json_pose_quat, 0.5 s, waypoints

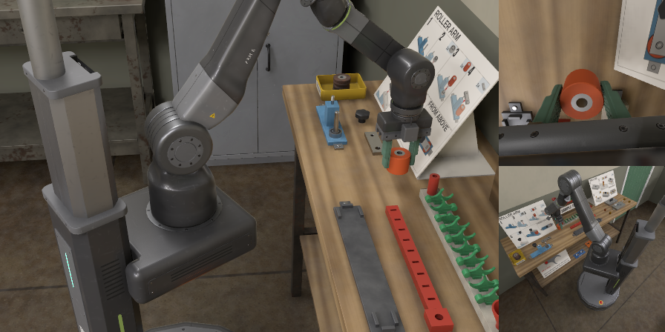R 516 -198 67, 0 0 -100, 90 -44 -1, 50. Base. Camera -466 -988 888, 48 67 -56, 81 -59 -2
{"arm": {"position": [0.516, -0.198, 0.067], "rotation": [0.003, -0.849, -0.528, 0.001], "gripper": 0.050}, "base": [0.000, 0.000, 0.000]}

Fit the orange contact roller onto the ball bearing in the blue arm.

{"arm": {"position": [0.520, -0.150, 0.134], "rotation": [0.003, -0.861, -0.508, 0.001], "gripper": 0.040}}
